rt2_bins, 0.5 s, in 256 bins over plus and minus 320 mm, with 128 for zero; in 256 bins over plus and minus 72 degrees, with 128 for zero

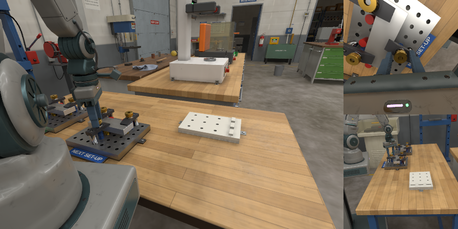R 369 73 96, 0 0 -100, -95 -33 0, 38. Base. Camera -71 -238 342, 89 13 -44, 13 -99 -3

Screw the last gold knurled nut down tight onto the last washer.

0 128 128 128 127 129 230 167 128 128 128
